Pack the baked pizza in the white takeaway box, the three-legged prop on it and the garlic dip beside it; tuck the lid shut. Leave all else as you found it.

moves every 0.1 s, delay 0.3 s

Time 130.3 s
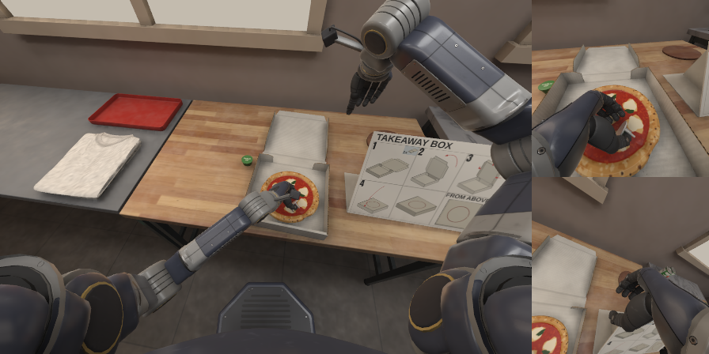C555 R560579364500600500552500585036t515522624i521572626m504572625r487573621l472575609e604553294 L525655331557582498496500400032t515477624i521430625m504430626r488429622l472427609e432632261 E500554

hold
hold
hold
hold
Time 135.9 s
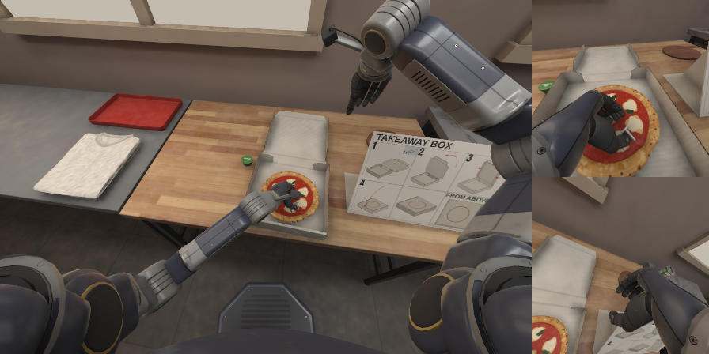C555 R560579364500600500552500585036t515522624i521572626m504572625r487573621l472575609e604553294 L525655331557582498496500400032t515477624i521430625m504430626r488429622l472427609e432632261 E500554

hold
hold
hold
hold
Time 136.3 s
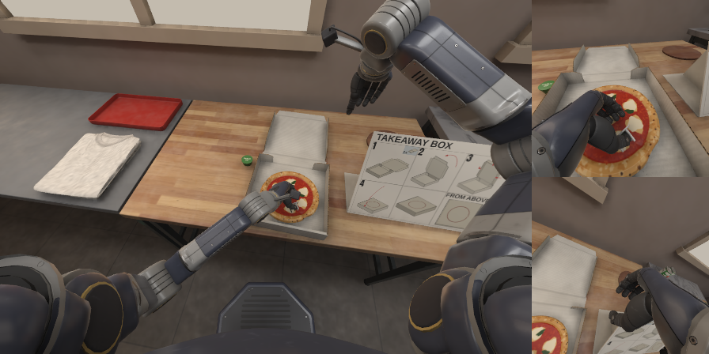C555 R560579364500600500552500585036t515522624i521572626m504572625r487573621l472575609e604553294 L525655331557582498496500400032t515477624i521430625m504430626r488429622l472427609e432632261 E500554

hold
L499499498501498500500t500495500i500505500m500505500r500506500l500505500
L499499497503496500500
L499499495506493499500i500505500m500506500r500506500l500505500
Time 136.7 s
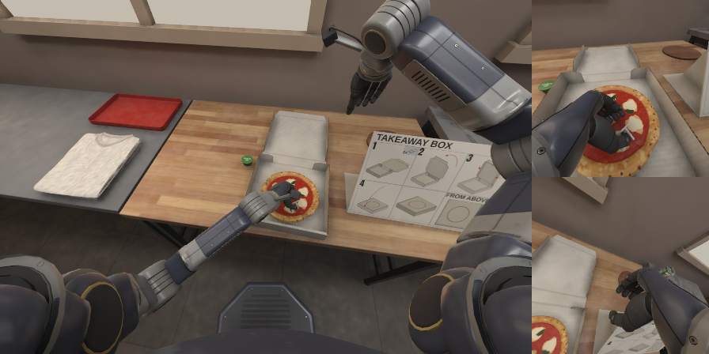C555 R560579364500600500552500585036t515522624i521572626m504572625r487573621l472575609e604553294 L525655331557582498496500400032t515477624i521430625m504430626r488429622l472427609e432632261 E500554

L499499494508491499500t500496500i500505500m500506500r500506500l500506500
L499499493508491500500t500496500i500505500m500506500r500506500l500506500
L499499494508491500500t500496500i500506500m500506500r500506500l500506500
L498500494508490500500t500496500i500506500m500506500r500506500l500506500
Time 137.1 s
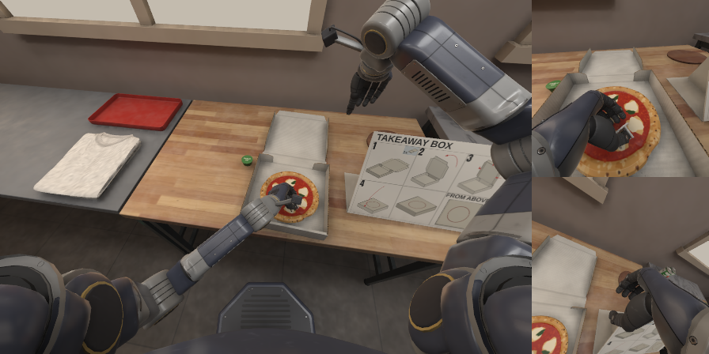C555 R560579364500600500552500585036t515522624i521572626m504572625r487573621l472575609e604553294 L525655330557581510506508400020t515471624i521436626m504437626r488437622l472434609e436634252 E500554

L498500494508490500500t500496500i500506500m500506500r500506500l500506500
L499500494508490500500t500496500i500506500m500506500r500506499l500506500
L499500494508491500500t500496500i500506499m500505499l501505500
L499499495507493500500t500495500r500502500
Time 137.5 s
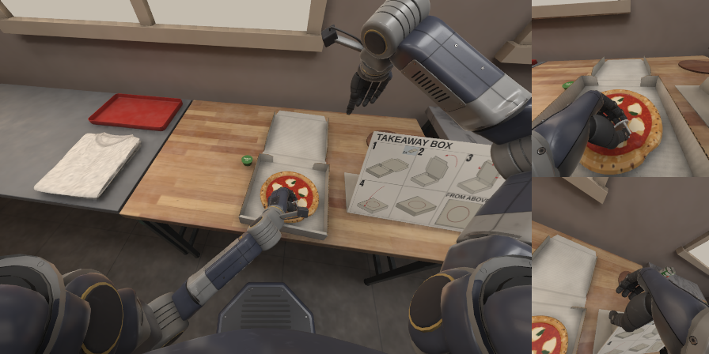C555 R560579364500600500552500585036t515522624i521572626m504572625r487573621l472575609e603553294 L525655329555579527520519404007t515466624i521444626m504445626r488445622l472442610e441636241 E500554

L499499496505495500500t500499500i500501500m500501500r500503500l500503500
L499499498503497500500t500495498i499503499m500502499r500505500l500505500
Lt500493497i499505498
Lr500502500
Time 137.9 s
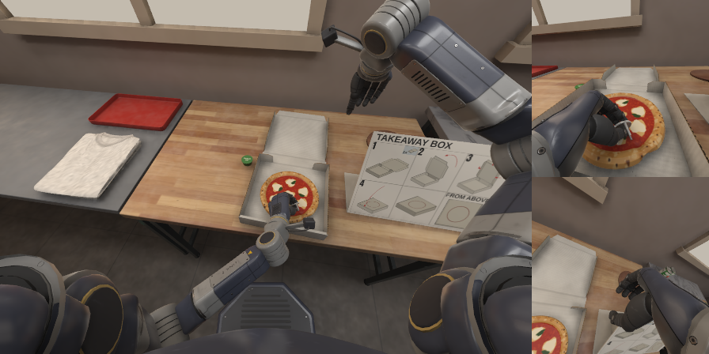C555 R560579364500600500552500585036t515522624i521572626m504572625r487573621l472575609e603553294 L524654328551576541530529409001t515464625i522447626m504448626r488449622l473447610e442636238 E500554

Lt500492498i500505498m500502499
hold
Lr500501499
hold
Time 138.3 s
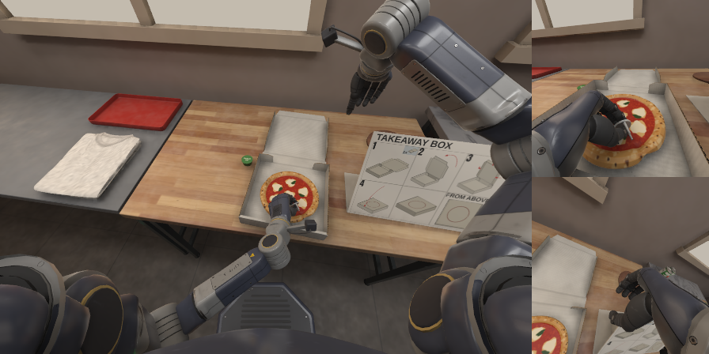C555 R560579364500600500552500585036t515522624i521572626m504572625r487573621l472575609e603553294 L524654328551575542531529410000t515463624i521448625m504449625r488452622l473451610e442636238 E500554

hold
hold
hold
L499496499
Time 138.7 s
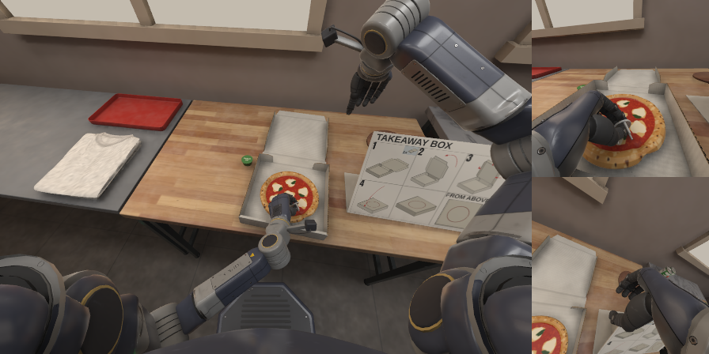C555 R560579364500600500552500585036t515522624i521572626m504572625r487573621l472575609e603553294 L524654328551575542531529410000t515463624i521448625m504449625r487452621l473451610e442636239 E500554

L499492500
L497485503500499500500
L495480506500497500500e490498531
L490475511501493501500e490496542
L483472516502488502500e494494543
L476472519502485502500e499494536
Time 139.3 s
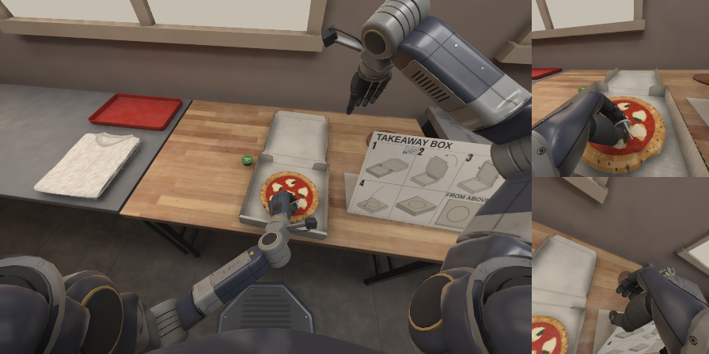C555 R560579364500600500552500585036t515522624i521572626m504572625r487573621l472575609e603553294 L524650329550575543533529410000t515463624i521448625m504449625r487452621l473451610e439635246 E500554

L469476520502482502500e502494527
L461484520503481503500e501497516
L456490519503481503500
L452495518503480503500
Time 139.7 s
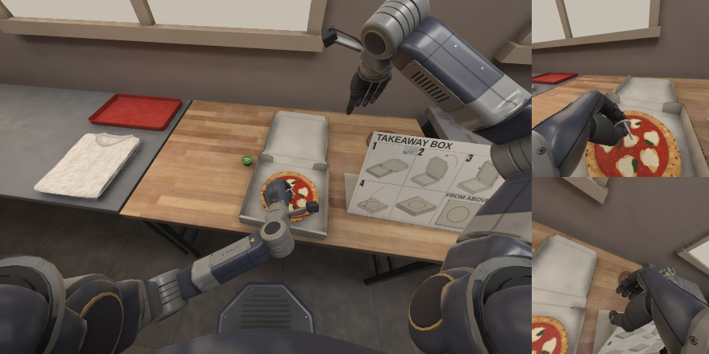C555 R560579364500600500552500585036t515522624i521572626m504572625r487573621l472575609e604553294 L515638337539575553548532419000t515463624i521448625m504449625r487452621l473451610e439633260 E500554

L452497517503481503500
L452500516502482503500
L452503514502482503500
L452506511502484502500e495500495
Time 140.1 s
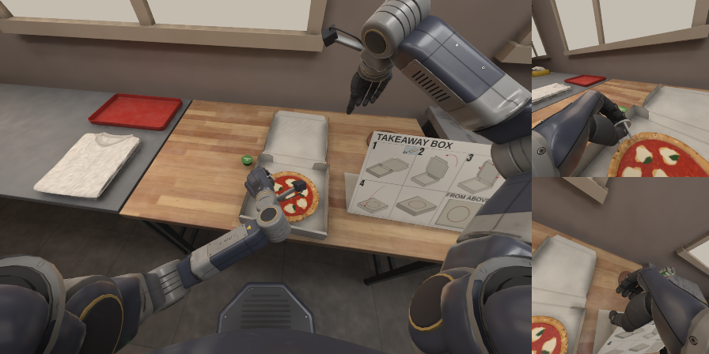C555 R560578364500600500552500585036t515522624i521572626m504572625r487573621l472575609e604553294 L496634346519574565568538437000t515463624i521448625m504449625r487452621l473451610e438633261 E500554

L453509509502486502500
L454511507502487502500
L455512506502488502500
L458514506502489502500
